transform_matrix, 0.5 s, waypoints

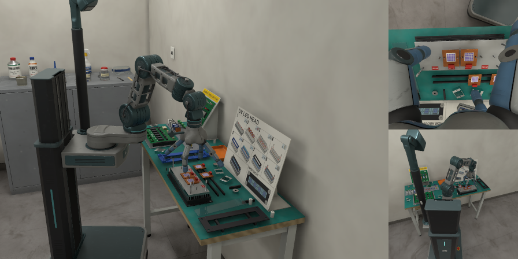R 499 -285 133, 0 0 -100, 46 89 0, 121, tips 0 -69 158, 124 0 138, 0 71 158, -124 0 138. Base. Camera 448 -1642 792, 4 93 -36, 100 -3 3
matrix: -0.885 0.465 0.004 0.499 0.465 0.885 -0.003 -0.285 -0.005 0.000 -1.000 0.133; gripper: 0.121; thumb: 0.000 -0.069 0.158; index: 0.124 0.000 0.138; middle: 0.000 0.071 0.158; ring: -0.124 0.000 0.138
base: 0.000 0.000 0.000

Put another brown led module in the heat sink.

matrix: -0.823 0.568 0.005 0.507 0.568 0.823 -0.006 -0.244 -0.008 -0.001 -1.000 0.133; gripper: 0.080; thumb: 0.000 -0.046 0.158; middle: 0.000 0.050 0.158
base: 0.000 0.000 0.001
